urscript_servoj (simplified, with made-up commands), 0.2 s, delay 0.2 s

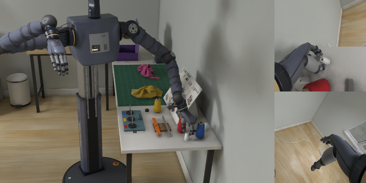R joints 88 78 -56 126 -98 91 -134, 439 -321 1359, 0 0 -100, 100 0 0, 96, tips 15 -12 123, 21 106 124, 4 106 125, -13 107 122, -28 104 102. L joints 21 53 -56 76 17 -33 66, 506 415 838, 0 0 -100, -96 -27 0, 34, tips 16 -23 124, 24 -72 125, 6 -72 125, -10 -40 65, -21 -39 59. Torso joints 903. Base. Camera 1841 -687 1903, -79 44 -42, 47 88 2
right: servoj([1.5428, 1.3648, -0.9734, 2.2076, -1.7125, 1.5939, -2.3397])
right: rq_move(0)
right: set_thumb([0.015, -0.012, 0.123])
right: set_index([0.021, 0.106, 0.124])
right: set_middle([0.004, 0.106, 0.125])
right: set_ring([-0.013, 0.107, 0.122])
right: set_little([-0.028, 0.104, 0.102])
left: servoj([0.3694, 0.9208, -0.9791, 1.3333, 0.3039, -0.5803, 1.1526])
left: rq_move(166)
left: set_thumb([0.016, -0.023, 0.124])
left: set_index([0.024, -0.072, 0.125])
left: set_middle([0.006, -0.072, 0.125])
left: set_ring([-0.010, -0.040, 0.065])
left: set_little([-0.021, -0.039, 0.059])
set_torso([0.903])
set_base([0.000, 0.000, 0.0000])

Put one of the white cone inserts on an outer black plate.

left: servoj([0.3608, 0.8722, -0.9750, 1.2556, 0.2715, -0.5387, 1.1539])
left: rq_move(155)
left: set_thumb([0.015, -0.021, 0.124])
left: set_index([0.024, -0.073, 0.125])
left: set_middle([0.006, -0.074, 0.125])
left: set_ring([-0.010, -0.040, 0.066])
set_base([0.000, 0.000, -0.0002])
